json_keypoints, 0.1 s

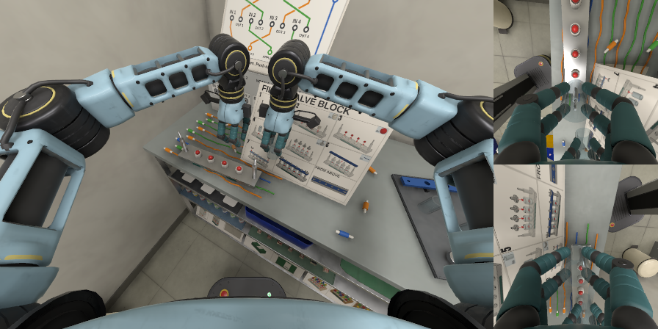R 475 -82 194, -1 0 -100, -90 43 1, 15, tips 19 -15 131, 19 16 131, -19 16 131, -19 -16 130. L 510 35 194, 0 0 -100, 90 -44 0, 16, tips 19 16 130, 19 -16 130, -19 -16 130, -19 16 130. Base. Head 0 52. Camera 130 0 553, 61 0 -79, 0 -100 0
{"right": {"points": [476.2, -81.4, 313.5, 490.7, -89.4, 193.4, 459.4, -74.5, 193.6], "thumb": [18.6, -15.1, 130.7], "index": [18.6, 15.8, 131.0], "middle": [-18.6, 16.0, 130.8], "ring": [-18.6, -16.2, 130.4]}, "left": {"points": [510.1, 35.5, 313.9, 526.1, 27.2, 193.9, 494.1, 42.7, 193.8], "thumb": [18.9, 15.9, 130.3], "index": [18.6, -15.8, 130.0], "middle": [-18.6, -16.0, 130.3], "ring": [-18.6, 15.9, 129.8]}, "base": [0.0, 0.0, 0.000], "head": [0.000, 0.908]}

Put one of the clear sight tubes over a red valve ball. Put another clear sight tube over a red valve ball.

{"right": {"points": [491.5, -20.2, 313.9, 500.6, -24.1, 193.9, 482.5, -15.5, 194.0], "thumb": [17.8, -6.1, 127.3], "index": [19.6, -1.0, 124.1], "middle": [-17.6, 0.0, 124.7], "ring": [-17.6, -1.2, 124.4]}, "left": {"points": [535.5, 93.7, 314.2, 545.0, 89.4, 194.2, 526.2, 98.5, 194.2], "thumb": [18.6, 7.8, 127.4], "index": [20.6, -2.8, 125.0], "middle": [-16.6, -3.0, 125.2], "ring": [-16.6, 3.9, 124.8]}, "base": [0.0, 0.1, 0.000]}
